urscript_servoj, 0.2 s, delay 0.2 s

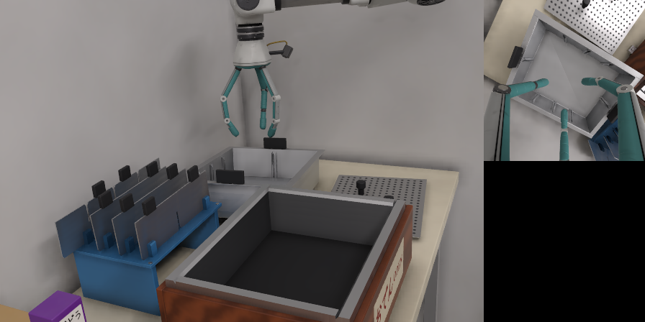R joints 23 64 -21 81 69 -89 -71, 481 -618 937, 2 7 -100, 32 94 8, 78, tips 0 -43 200, 40 23 199, -41 24 200. Torso joints 517. Base. Camera 456 583 1325, 5 -93 -36, -100 -2 -9
servoj([0.3950, 1.1086, -0.3615, 1.4080, 1.2084, -1.5508, -1.2310])
rq_move(141)
set_thumb([0.000, -0.043, 0.200])
set_index([0.040, 0.023, 0.199])
set_middle([-0.041, 0.024, 0.200])
set_torso([0.517])
set_base([0.000, 0.000, 0.0000])

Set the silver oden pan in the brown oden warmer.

servoj([0.3949, 1.0643, -0.3830, 1.3435, 1.1840, -1.4963, -1.2753])
rq_move(168)
set_thumb([0.000, -0.035, 0.199])
set_index([0.031, 0.017, 0.199])
set_middle([-0.031, 0.018, 0.199])
set_base([0.000, 0.000, -0.0001])
